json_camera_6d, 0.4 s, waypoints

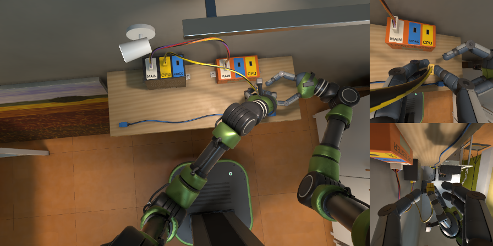R 305 -112 1002, -96 15 25, 16 99 1, 41, tips 0 -29 146, 12 28 146, -12 29 147. L 258 -106 986, 16 -42 90, 98 -4 -19, 6, tips 0 11 144, 12 -12 146, -12 -12 146. Base. Camera 1952, 0 -13 -99
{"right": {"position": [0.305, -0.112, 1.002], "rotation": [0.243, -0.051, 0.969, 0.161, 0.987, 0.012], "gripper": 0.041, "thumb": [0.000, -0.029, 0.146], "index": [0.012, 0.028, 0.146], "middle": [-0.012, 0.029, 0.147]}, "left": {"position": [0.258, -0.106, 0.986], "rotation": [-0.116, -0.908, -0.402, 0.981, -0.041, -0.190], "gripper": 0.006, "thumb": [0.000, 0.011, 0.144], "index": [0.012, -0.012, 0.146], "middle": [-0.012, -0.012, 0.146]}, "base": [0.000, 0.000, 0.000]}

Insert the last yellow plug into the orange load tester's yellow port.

{"right": {"position": [0.329, -0.132, 1.011], "rotation": [0.425, -0.001, 0.905, -0.144, 0.987, 0.069], "gripper": 0.040, "thumb": [0.000, -0.029, 0.145], "index": [0.012, 0.028, 0.147], "middle": [-0.012, 0.028, 0.147]}, "left": {"position": [0.256, -0.181, 1.030], "rotation": [-0.062, -0.939, -0.338, 0.996, -0.080, 0.039], "gripper": 0.000, "thumb": [0.000, -0.016, 0.128], "index": [0.012, 0.013, 0.133], "middle": [-0.012, 0.013, 0.134]}, "base": [0.000, 0.000, 0.000]}
